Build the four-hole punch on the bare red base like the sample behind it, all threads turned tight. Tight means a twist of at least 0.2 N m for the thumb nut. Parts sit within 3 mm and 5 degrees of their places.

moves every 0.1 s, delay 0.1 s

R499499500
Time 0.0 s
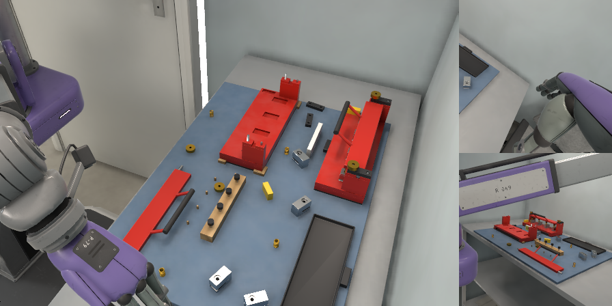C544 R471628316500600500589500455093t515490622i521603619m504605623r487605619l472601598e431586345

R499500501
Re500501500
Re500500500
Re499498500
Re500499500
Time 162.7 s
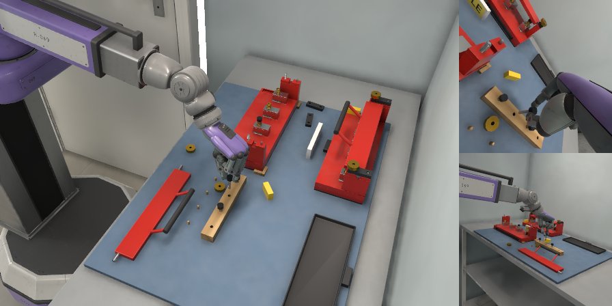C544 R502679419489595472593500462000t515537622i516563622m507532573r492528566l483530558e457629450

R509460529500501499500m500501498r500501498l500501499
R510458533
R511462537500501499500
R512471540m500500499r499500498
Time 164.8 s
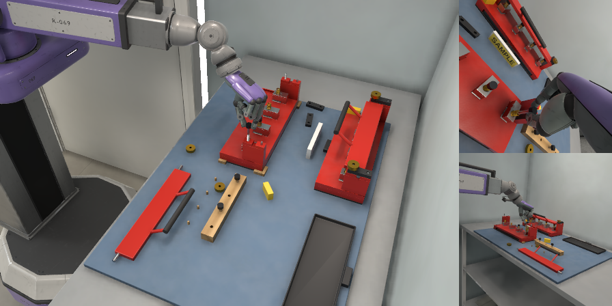C544 R513673456489595472592498460000t515537622i516563622m507533570r492529564l483531556e467623482

hold
hold
hold
R499500500500500501500
R499502500
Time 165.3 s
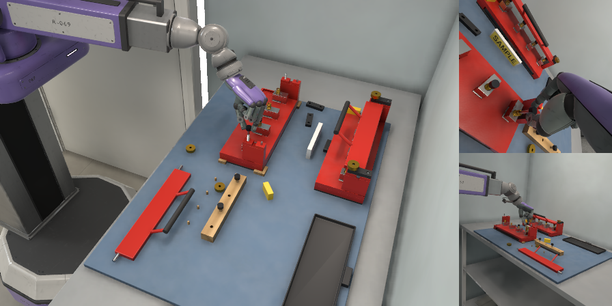C544 R513675456489595472592499460000t515537622i516563622m507533570r492529564l483531556e467624482

R499506500500500501500
R499509500501500501500
R499509500
R499507499
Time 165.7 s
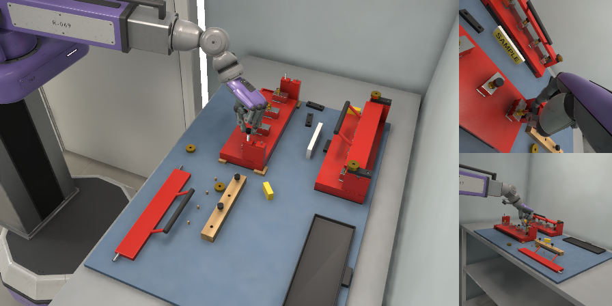C544 R513678456487595472592501460000t515537622i516563622m507533570r492529564l483531556e468626482

hold
hold
hold
R499498500
R499495500
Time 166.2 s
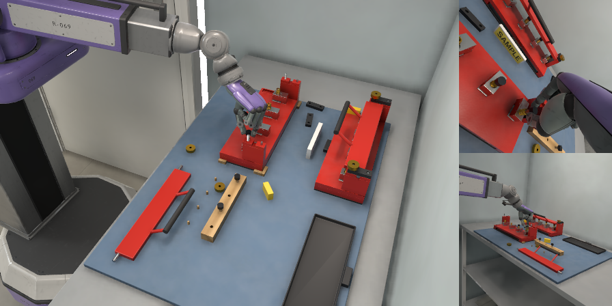C544 R513679456487595472592501460000t515538621i516563622m507533570r492529564l483531556e468627482

R499494499
R499493499
hold
hold
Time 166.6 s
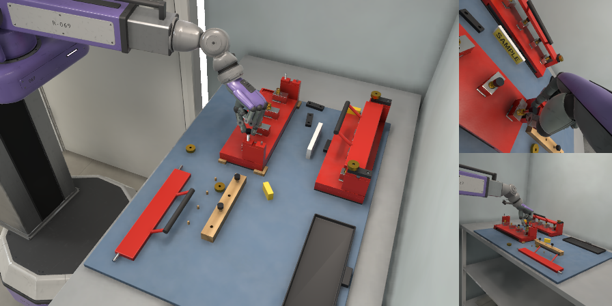C544 R513678456487595472592501460000t515538621i516563622m507533570r492529564l483531556e468626482

hold
R499500499
R500502500500500499500
R500505500
R499506500
